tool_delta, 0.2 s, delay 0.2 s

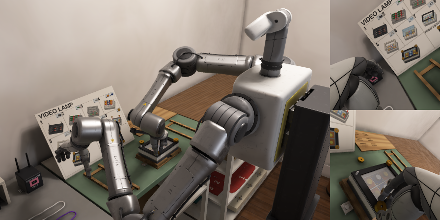R -28 753 1083, 0 100 2, 25 -2 97, 13, tips 16 36 133, 27 67 136, 6 63 134, -11 47 60. L -312 667 865, 0 100 0, 78 0 -63, 104, tips 7 24 126, 25 -126 126, 7 -126 127, -11 -127 123. Base. Camera 830, 0 45 89, 100 -1 0

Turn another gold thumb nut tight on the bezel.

R502500500500500517487t503531485i496480492m500489495r500500500 L500500500t500499500m500501500r500500500 B500500500
